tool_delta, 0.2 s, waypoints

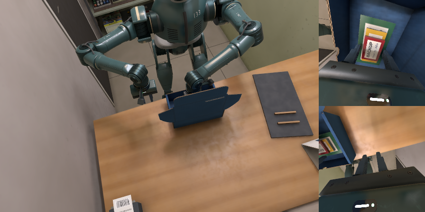R -167 850 507, 0 100 0, -98 0 -21, 26. L 50 922 509, 0 100 0, 19 0 -98, 65. Base. Camera 971, -11 87 48, 99 13 0

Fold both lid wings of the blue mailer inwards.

R500500500 L501501475500500500500 B500500500
